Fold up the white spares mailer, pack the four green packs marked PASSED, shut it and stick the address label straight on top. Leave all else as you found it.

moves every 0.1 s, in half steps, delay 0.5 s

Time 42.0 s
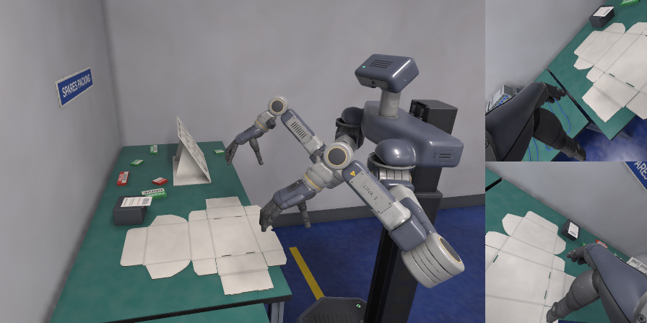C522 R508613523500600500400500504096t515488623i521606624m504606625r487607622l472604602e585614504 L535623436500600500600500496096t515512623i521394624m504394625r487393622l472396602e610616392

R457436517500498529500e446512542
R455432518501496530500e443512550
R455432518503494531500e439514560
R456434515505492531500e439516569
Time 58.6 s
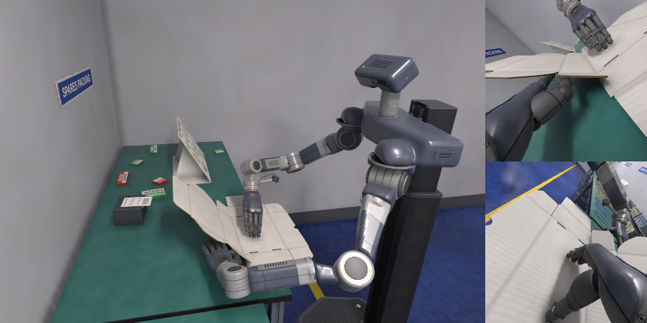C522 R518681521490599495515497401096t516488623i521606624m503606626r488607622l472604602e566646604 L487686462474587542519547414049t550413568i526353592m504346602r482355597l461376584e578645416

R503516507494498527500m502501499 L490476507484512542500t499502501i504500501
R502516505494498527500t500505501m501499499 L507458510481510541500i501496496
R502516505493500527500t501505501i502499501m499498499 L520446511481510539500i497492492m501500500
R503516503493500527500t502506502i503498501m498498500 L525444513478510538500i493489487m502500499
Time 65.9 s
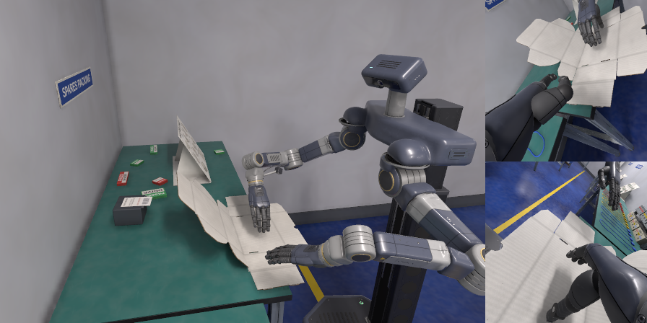C522 R529673517500600500523500403096t515488623i521606624m504606625r488607622l472604602e565641601 L553661428488599510578515439044t553411572i526357597m504346602r482355597l461377585e649630402

Lt500500501
Lt501500501
hold
hold
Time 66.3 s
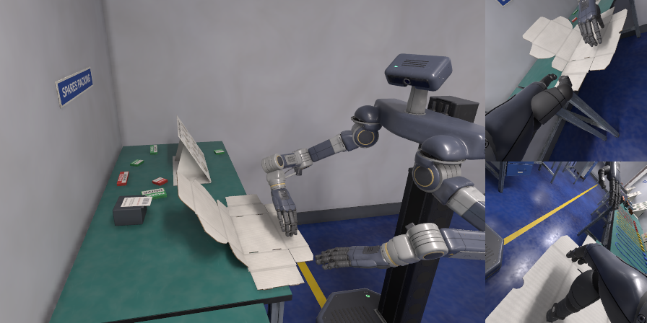C522 R549672511500600500537500407096t515488623i521606624m504606625r488607622l472604602e572640598 L586660426486599508586516451044t554411571i526357597m504346602r482355597l461377585e685630414

Lt499500500
hold
hold
L498500501
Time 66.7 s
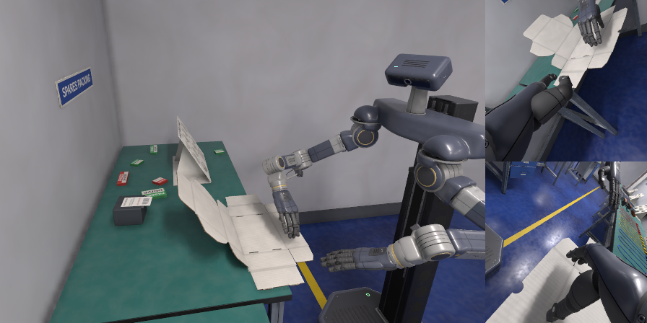C522 R549673510500600500538500407096t515488623i521606624m504606625r488607622l472604602e573640598 L587661425487599508586515452044t554411572i526357597m504346602r482355597l461377585e690630416

Lt502500500
R500498504t500508501i500497501m500496500r500497500l500498501 L504500509
R480498514500504500500t500516501i500489501m500488500r500488500l500491504 L506510552508500499500t500500499
R454500525500508500500t500515501i500489501m500488500r500488500 L507524604516502497500t499500500e505528515
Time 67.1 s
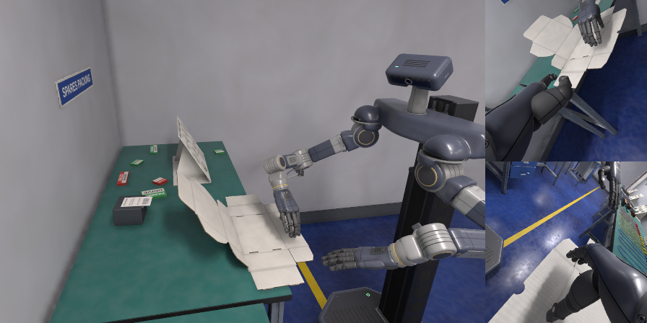C522 R550672510500600500538500407096t515488623i521606624m504606625r488607622l472604602e573640598 L588660426486599508586516452044t553411572i526357597m504346602r482355597l461377585e691630416

R441502531500510500500t500513500i500488500m500488500r500488500 L508530630519504498500e505534520
R440500532500512500500t500513500i500489500m500488500r500488500l501494503 L508530635522502499500e504536523
R441498531500512500500t500513500i500488500m500488500r500488500l501487503 L510532634522502499500e497538523
R443500530498510501500t500508500i500489500m500488500r500488500 L511532631521502497500t501500500e491536519
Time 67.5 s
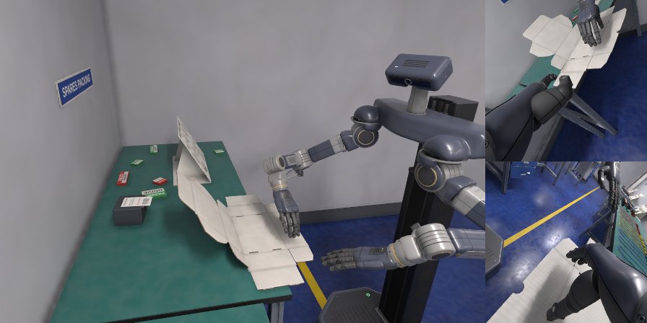C522 R550672510500600500538500408096t515490623i521605624m504606625r488606622l472604602e573640598 L588661426486599508586516452044t555411572i526357597m504346602r482355597l461377585e691630416

R442500528499510503500i500499500m500499500r500495500l500492501 L509530632521502497500e482508495
R441500529501510502500t501516498i500494500m500497500r500496500l500496500 L507530633521502497500t500500499e465478465
R441500529500510500500t500499500i500498500r500496500l500496500 L508532630521502497500t499500500e444476457
R442500528500510500500t501514498i499489499m500493499 L511536627521502497500e441520487
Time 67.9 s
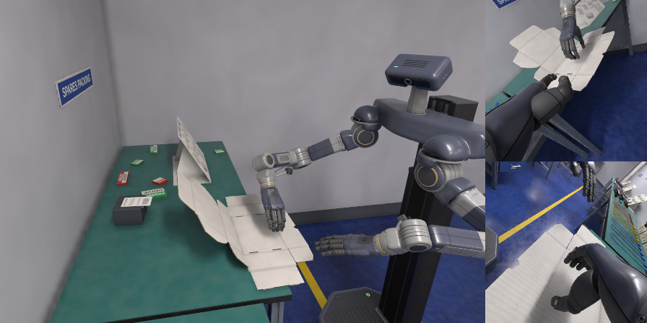C522 R536673516500600500530500405062t515511624i521588626m504588625r488588622l472594607e572638599 L589668456489597523586521454044t554411572i526357597m504346602r482355597l461377585e692637421

R447506528501510502500t499493501i500498500m500496500r500498500 L511544618515502493500e446560518
R452510526501510502500i500499500 L511554607508500488500e453580541
R470520516 L510564590501496482500t501500500e453574547
R490528507 L506572572496494476500e456568553
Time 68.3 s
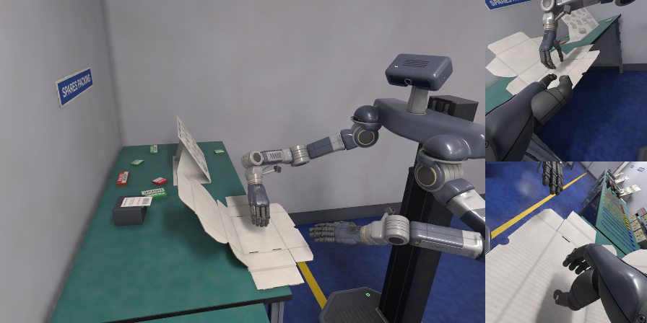C522 R523673523500600500523500403043t516523624i521580626m504581625r488580622l473582609e570635598 L591675485491592538586526456044t554411571i526357597m504346602r482355597l461377585e688639419

R500528500 L489564549495496478500e457562556
R502524499 L466548533495498485500e457554555
R504522500 L447526515496498491500t499500500
R503520501 L439506501
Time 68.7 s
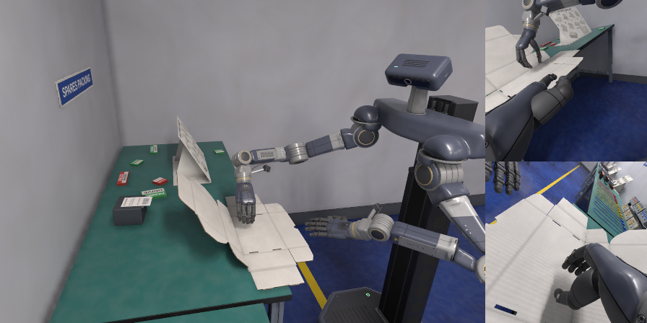C522 R512675528500600500515500401042t515519625i521576625m504577625r488577622l473579609e568631595 L593685510499588547588524458044t554411572i526357597m504346602r482355597l461377585e676649422

R503520503 L458478495
L483454497t501500501
Rt501501500i500501500 L492442497t501500500
R502520504 L488440497498500501500r501499499
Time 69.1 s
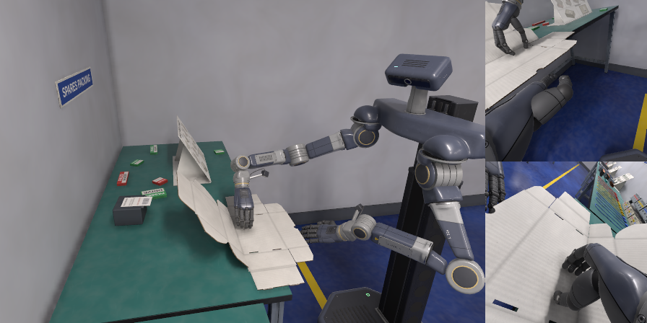C522 R511681528500600500515500401044t515517625i521576625m504577625r488577622l473579609e568633594 L589698520511589544591509460044t554411572i526357597m504346602r482355597l461377585e666662433

L481438497497500499500t499500499m500500499r501498497e464512523
Rt501502500 L476442495495500498500r502497495e451510522
Ri500502501 L471448489488504497500r503496494e423488495
L463452486479508496500r503495493
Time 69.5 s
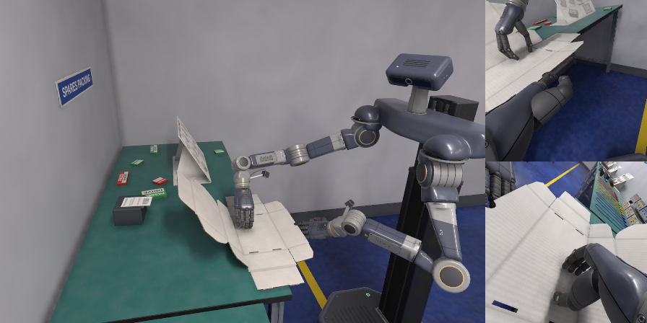C522 R511681528499600500515500401044t515516624i521575625m504576625r488577622l473579609e568633594 L581692520511589543591508460044t554411572i526357597m504346602r482356598l461377585e659666439

Rt501502500 L456460480474512501500t501500501r502495494
L453468477470518507500m500500501r500496496
Rt501503500 L447476475469518509500t501500500r497499500l499499499
L444484477471516509500t500500499r493501502l498497496
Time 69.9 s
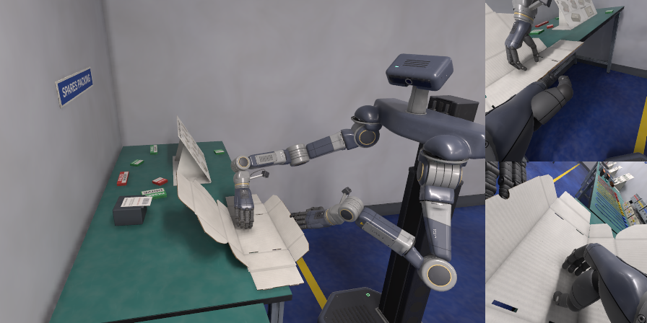C522 R511681528499600500516500401044t515516624i521576625m504576625r488577622l473579609e568633593 L578680519514590541591504460044t554411571i526357597m504347602r482356598l461377585e652668443

L441496476473514508500r490501501l497496494
L443506475473512508500r489499498l497496494
L445516476476510506500r489495493l498497495e459460501
L453522479482508504500t501500501r491493489l501501501
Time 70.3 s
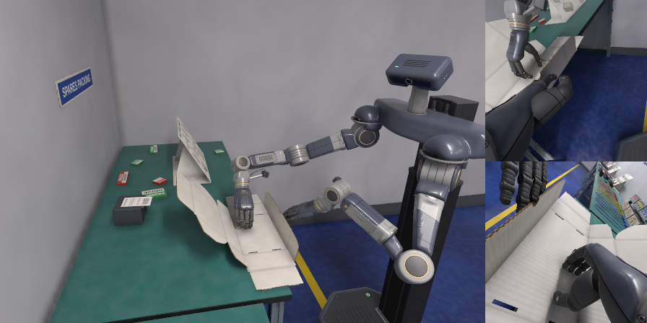C522 R511681528500600499515499401044t515517624i521576625m504576625r488577622l473579609e568633593 L569673514517597519586495450044t554411572i526357597m504346601r486355597l461379587e629658436

L490510492498498501500r497495492l502502503
Ri501502500 L528494505514488498500t499500501r501495493l502503504
L550490513522484495500t499500500r505495493
L558494516525484493500r509495493
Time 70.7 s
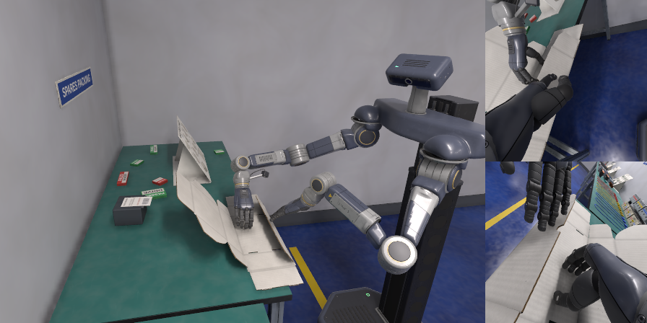C522 R511681528500600499515499401044t515517624i521576626m504576625r488577622l473579609e568633593 L557672509513599498580488442044t554411571i526357597m504346602r480358600l458375582e615647435

L556504517527484492500r510495492
L550514519529484491500r507496492e571552507
L545520522527484492500t501500501r501497495e573550515
L540520515525484491500t501500501r492500500e575546521
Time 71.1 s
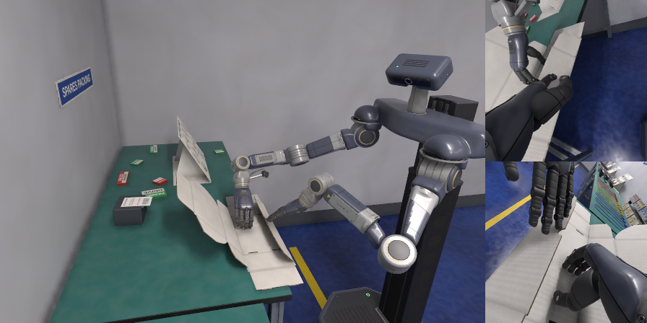C522 R511681528500600499515499401044t515517624i521576625m504576625r488577622l473579609e568633593 L558672509513599501581490443044t554411572i526357597m504346602r478352594l460377584e614646435

L538508476515488493500t500500499r487504506e575530506
L538492428505494496500t499500499r487511517
Rt500501501 L537482398m500500499r487511517
Rt499499501i500498500 L539478401r492513515
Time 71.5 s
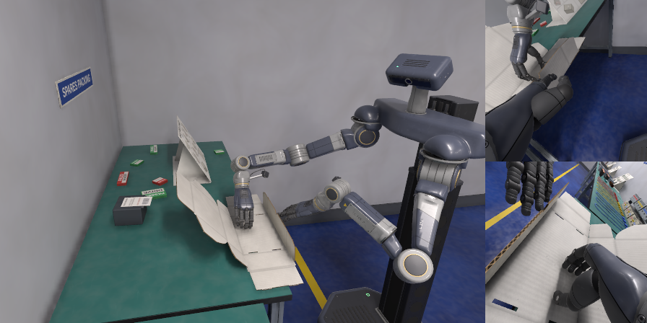C522 R511681528499600500515500401044t515517624i521577625m504576625r488577622l473579609e568633593 L569673514515597521587497450044t554411572i526357597m504346602r490347586l460377585e628657436

Rt498499501i500498500 L528486439m500500499r501504505
L512496479t501500501r504500500
Ri500498500 Lr505496496
Rt498499500 Lt500501500r503498497
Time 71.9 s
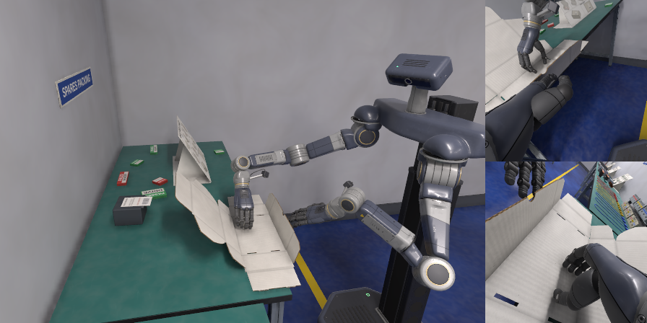C522 R511681528500600499515499401043t517520624i521579625m504577625r488577622l473579609e568633593 L578672507515593534590501457044t554411571i527357597m504346602r480351592l460377585e645664437

Rt497499500 Lt499500500r501499498
Ri500497500 Lt499500499
Rt497499500 L498500501
Rt497498500 L497500499
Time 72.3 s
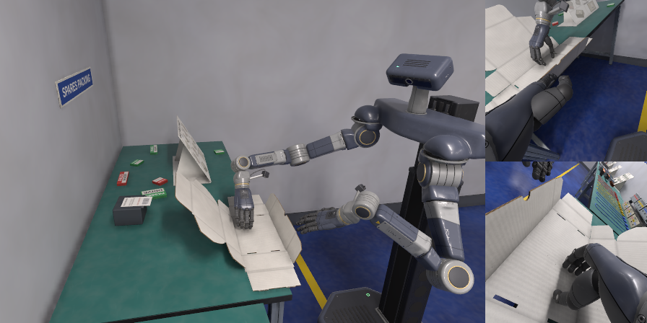C522 R511681528499600500515500401043t516519625i521578625m504576625r488577622l473579609e568633593 L583670496515593534591501458044t554411571i527357597m504347602r479358601l460377585e656664435

Lt501500501
Lt501500501
Rt496498500i501497500 Lt500501500
Lt499500500
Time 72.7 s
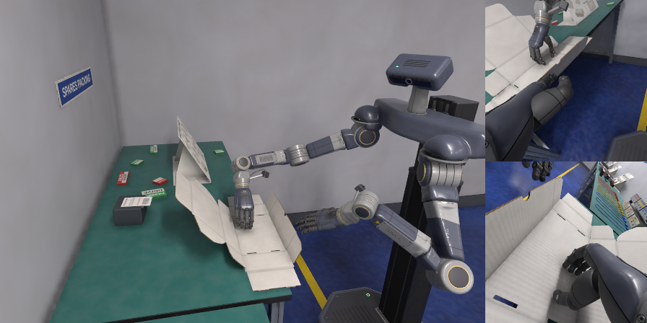C522 R511681528500600500515500401043t516518624i521577625m504576625r488577622l473579609e568633593 L583670496516593534591500458044t554411571i527357597m504347602r482356597l460377585e655664435

L488496488497494508500t509512512i496531523m500542523r506545524l508515515
Ri501497501 L461488456489480525500t509530530i494557528m500559524r506550524l512527522e520500500
L442482434484470538500t492550544i495552523r504542517
L438480425481468541500t457560541i498532508r501519503
Rt496498500i500497500 L436480426481466541500t452546525i500517501m500511500r500514501
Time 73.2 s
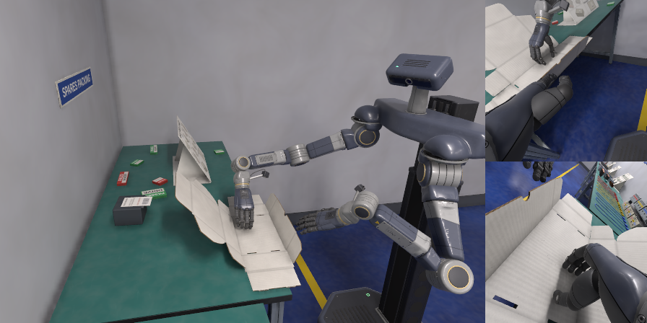C522 R511681527500600500515500401043t516518624i521577625m504576625r488577622l473579609e568633593 L583670496516593534591500458044t554411572i527357597m504347602r482355597l460377585e655664434

L434480427482466543500i500512500m500512500r500513500l501508503
L438494436482470539500t486509501i500505500m500512500r500512500l501508503
L447524451485474531500i500503500m500512500r500505500l501507502e532526560
L461548476490482522500t500497500m500498500r500505500l501510501
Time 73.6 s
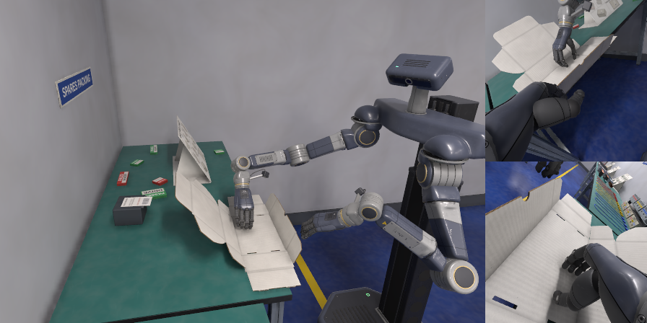C522 R511681527500600499515499401044t516517624i521576626m504576625r488577622l473579609e568633593 L574668487496596528594512469020t563437599i521405624m504400625r488402621l471399604e659664435

Ri501498499 L476560506t501485497i500507499m500498499e527508532
Rt496499501 L486554533499498503500t500500499i500501500m500501500r500503500l500504500e512498501
L490534551t500492498i500506499m500509499l500502500e495502498
L479510547t499509501i500497500m500507500
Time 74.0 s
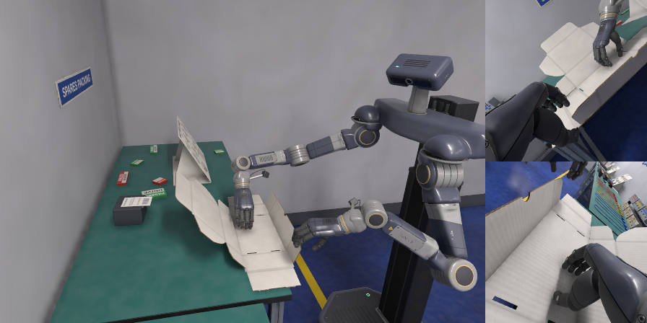C522 R511681527500600499515499401044t515517624i521576626m504576625r488577622l473579609e568633593 L558665469460591508591541490048t515482624i521422625m504417625r488419622l472411609e665669444

Ri500501500 L462494522
Ri499502500 L452490500499500498500i500496501
Rt496497500 L445490494498500496500t500503501
Rt496496500 L437486496500500496500
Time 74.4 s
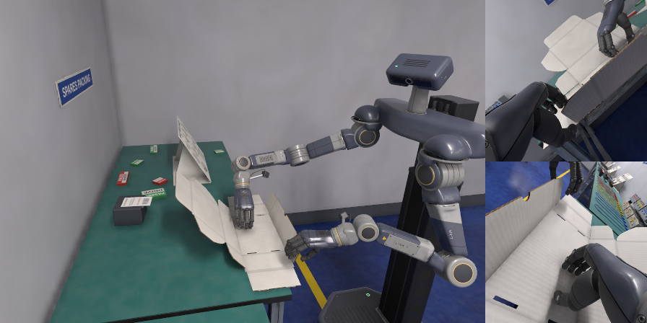C522 R511681527500600499515499401043t515518624i521575625m504576625r488577622l473579609e568633593 L553675469453588503588547494037t516474623i521427625m504417625r488422622l472420610e671671451

Rm500499500 L432484509499500494500
Rt497496500 L434484528499500492500
Ri500501501 L442488546500500485500
Rt497496500 L451492562499500478500t501497500
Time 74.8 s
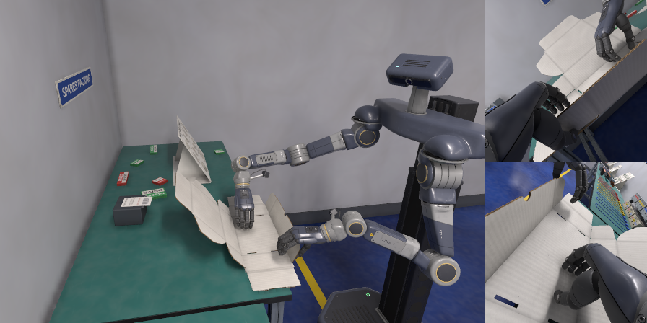C522 R511681528499600501515501401042t515519625i521575625m504577625r488577622l473579609e568633593 L544675474454589503589546494044t515483624i521424625m504424625r488423622l472420610e662674455

Ri500502501 L468494571497500479500
L487496574499500483500t501497500
L507502574499500487500
Ri500503500 L523510571500500489500e470492522
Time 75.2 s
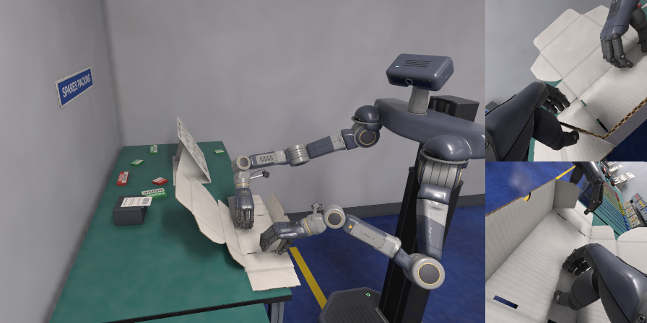C522 R511681527499600501515501401042t515518625i521575625m504576625r488577622l473579609e568633593 L530673477461592502592539494046t514485625i521424626m504424625r488423622l472420610e642668444

L514506531
Rt497495500 L488496474499500503500
L480494437500500511500
Rt497494500 L490496425502500514500
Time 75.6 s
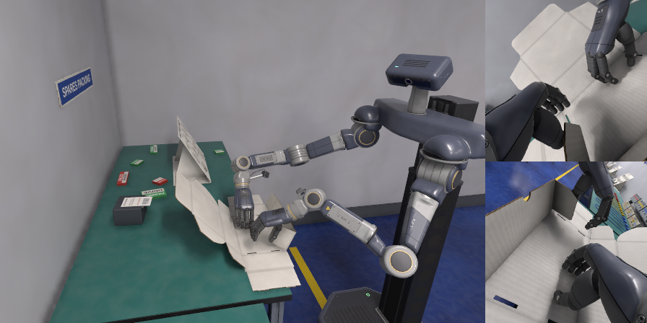C522 R511681528500600500515500401042t515518624i521575625m504576625r488577622l473579609e568633593 L525672492475597502597525494043t515482625i521424626m504424625r488423622l472420610e622659444

Rm500501500 L510500421501500517500t501501500
L527502420500500520500t500501500e587532485
Ri501503501 L521506420502498510500
Rt497494501m500501501 L498510418505496496500
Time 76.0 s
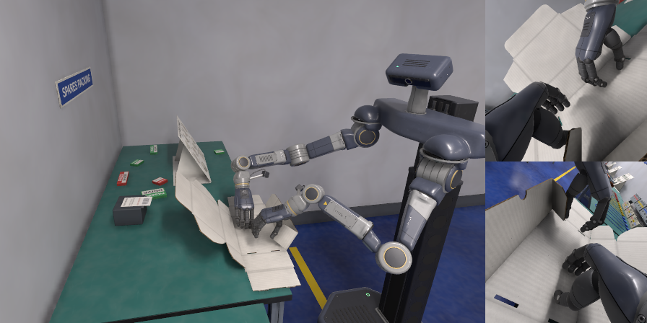C522 R511681528500600500515500401042t515519624i521576625m504576625r488577622l473579609e568633593 L526672494476597501597524494042t515481625i521424626m504424625r488423622l472421610e619658446

L461520419508492479500t500501500
Ri501504501 L427524425510486465500
Ri500504501 L410520437511486460500
L412516450508488464500
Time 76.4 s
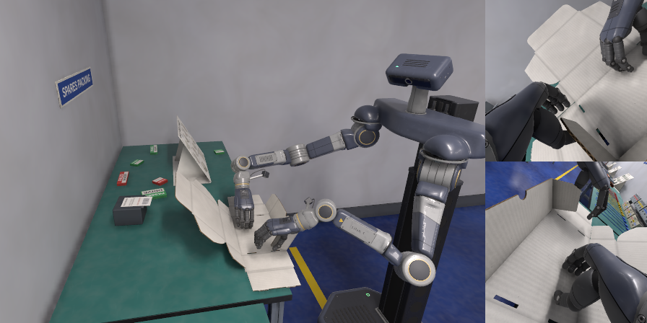C522 R511681528500600500515500401043t515518624i521576625m504576625r488577622l473579609e568633593 L529672477464593502593536494043t515482625i521424626m504424625r488423622l472421610e634664442

Rt497494500 L420514464507490471500e402420511
L426510492504494485500e420436527
Ri500505500m500501500 L437506520
L460504547
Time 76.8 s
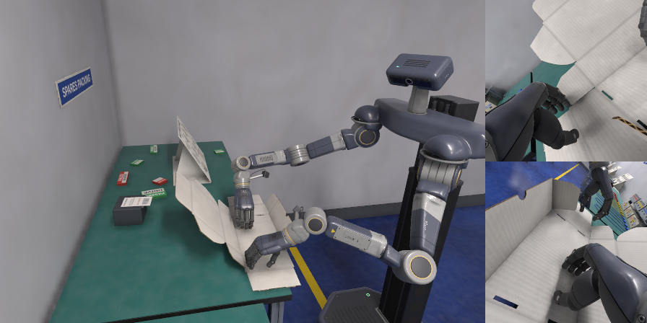C522 R511681527500600500515500401043t515518624i521575625m504576625r488577622l473579609e568633593 L519677460482598506598518503044t515483625i521424626m504424625r488423622l472421610e628657435

Rt498494501 L490500555
L529490535498500501500
Ri500505501 L557482520497500499500
L568482515t507500500
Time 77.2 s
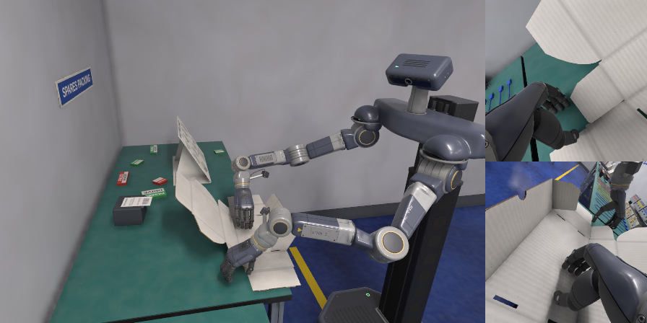C522 R511681528500600499515499401043t515517624i521575626m504576625r488577622l473579609e568633594 L502680454499599511600500509044t515483625i521424626m504424625r488423622l472421610e607640437

L567480518496500500500t505501500e540524473
L563480529496500500500t502500500e530516480
Rt498494500 L555480543495500498500t499500500
Rm500499500 L542480554492500497500
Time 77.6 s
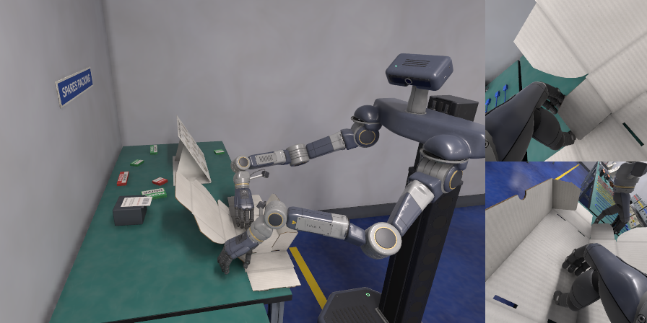C522 R511681527500600500516500401044t515517625i521577625m504576625r488577622l473579609e568633593 L503678462499600510600500509044t511482624i521424626m504424625r488423622l472421610e604639440

L529482564492502497500
L516486570492502497500
Ri500503500 L502490572493500499500i501501499
L485496568496500500500
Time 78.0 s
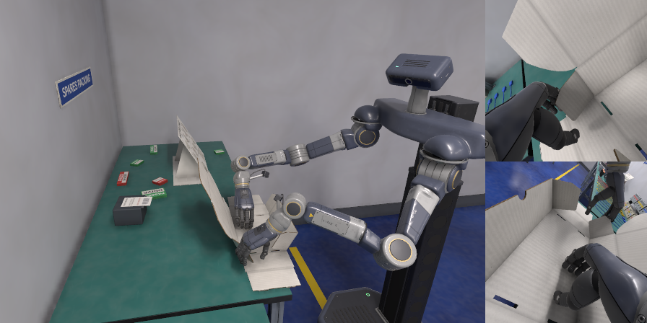C522 R511681528500600500515500401044t515517625i521577626m504577625r488577622l473579609e568633593 L517673466498600507600501510044t516483624i521423626m504424625r488423622l472421610e612644435

L470504564
L459514556e460478538
Rt499495500m500501500 L466516537
L506498495i500499501
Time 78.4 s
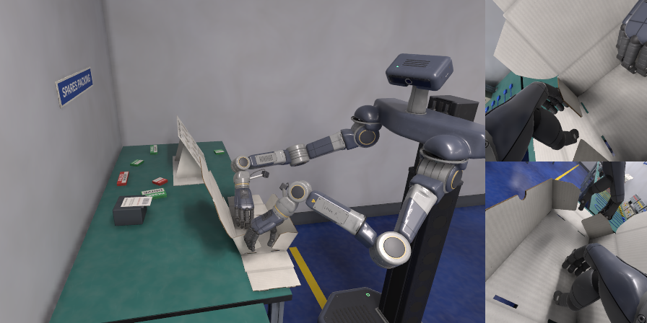C522 R511681528500600499515499401044t515517624i521577626m504576625r488577622l473579609e568633593 L522670479500600501600500510044t515483624i521423626m504424625r488423622l472421610e610645438

L539482456
Ri499502500 L542486428
Ri499501500 L533498417502500499500
L520506408504500500500e549514454
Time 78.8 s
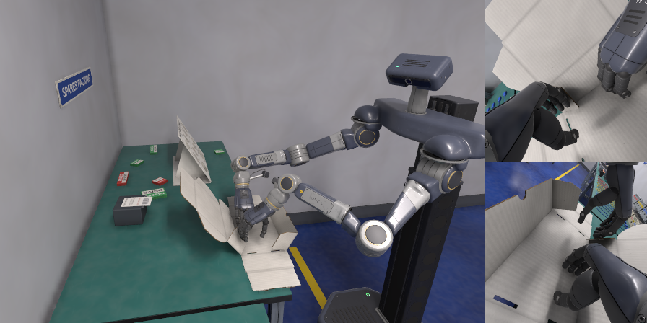C522 R511681527500600500516500401044t515517624i521577625m504576625r488577622l473579609e568633593 L515671492500600500600500510043t515483624i521425625m504424625r488423622l472421610e602641446

Rt500502500i500499500m500499500 L512502405506500499500
Rt501508500i500496500m500498500 L517486407506500499500
R501520506t501513498i500493499m500497499 L533470417506504499500
Rt501512499 L563464434509510500500
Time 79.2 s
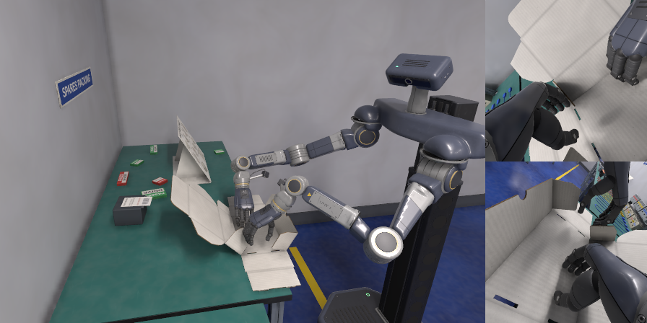C522 R511681528500600499516499401044t515517624i521577625m504576625r488577622l473579609e568633593 L522669482499600500600501510044t515483624i521424626m504424625r488423622l472421610e606643441

Rt501510499i500494500m500499500 L590478451513518501500e583526469
Rt500505500i500496500 L611510468522528501500e609548488
Rt500502500i500500501m500501501 L623536480529534502500e620564514
Rt500501500m500501500 L627544485531538501500
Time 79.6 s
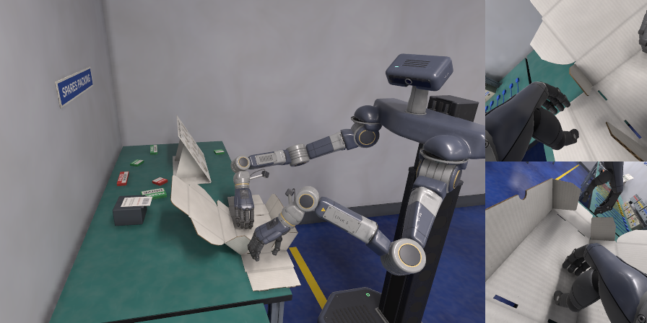C522 R511681528500600500516500401044t515518624i521577625m504575625r488577622l473579609e568633593 L526667462499600505600500509044t515483624i521424626m504424625r488423622l472421610e617646432

Rt500500501i500502500m500502500 L626548487531538501500
L622550489531538501500
Rt500499500 L609556493529534500500
L575576495520524500500
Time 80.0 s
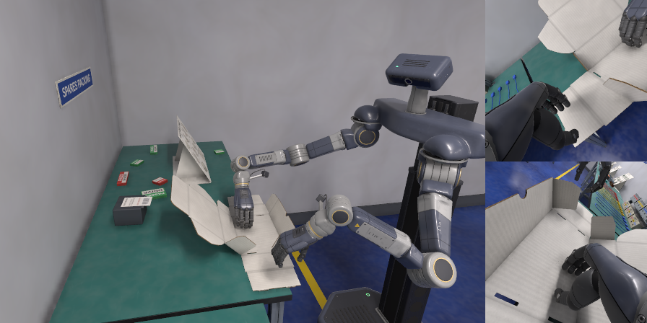C522 R511681528500600500515500401037t515521624i521573625m504574625r488577622l473579609e568633594 L547666453500598518600502493044t515483624i521424626m504424625r488423622l472421610e635652426

L539594498511514500500e523520547
Ri500502501 L515600500e512514536
L504588500e503512527
Rt500499501i500503501 L501550502
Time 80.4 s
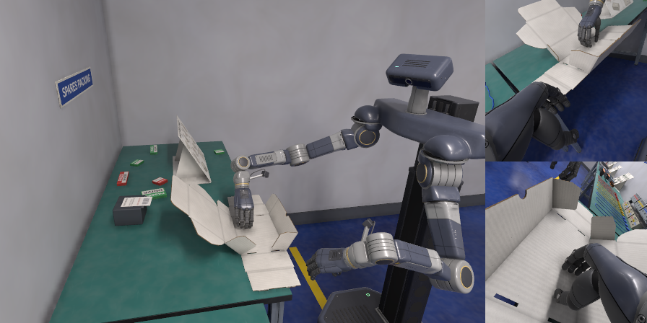C522 R511681528499600500515500401039t515520624i521573625m504576625r488577622l473579609e568633593 L574676450505592539594509467044t515483624i521424626m504424625r488423622l472421610e659666437

hold
hold
hold
hold
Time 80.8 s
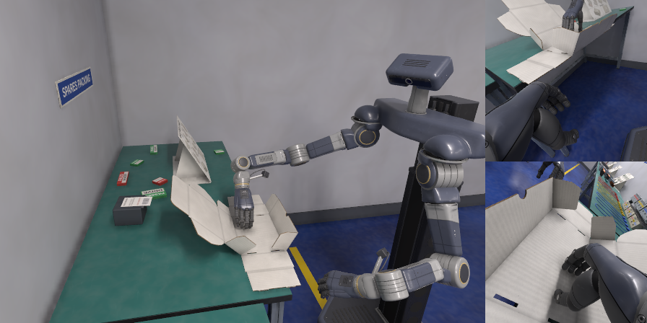C522 R511681528500600500515500401039t515520624i521573625m504575625r488577622l473579609e568633593 L582695450508589546591513460044t515483624i521424626m504424625r488423622l472421610e665671449

Lt500490500i500488500m500488500r500489500l502498500
Lt500477499i499490501m500482502r500482500l502486497
Lt503466492i500482499m500482501r500482500l500484496
Lt506461482i501482498m500482500r499482498l497485496
Lt508464477i502482497m500482498r498482496l494487495
Lt508469473i503482495m500482497r498482495l495488494
